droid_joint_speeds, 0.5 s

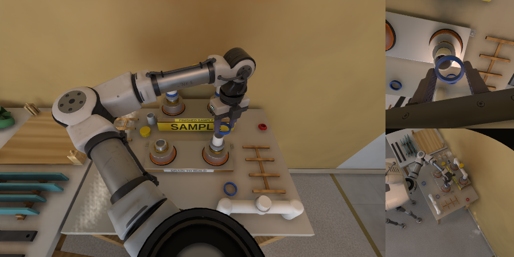R joints -54 99 78 121 -104 -96 81, 639 -55 997, 1 0 -100, 50 -87 0, 49. Torso joints 631. Base. Camera 248 9 1420, 66 8 -75, 11 -99 0

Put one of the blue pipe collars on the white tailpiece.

[-0.05, -0.06, 0.07, 0.06, 0.09, 0.04, 0.01, 0.59, 0.000, 0.000, 0.000, 0.000]
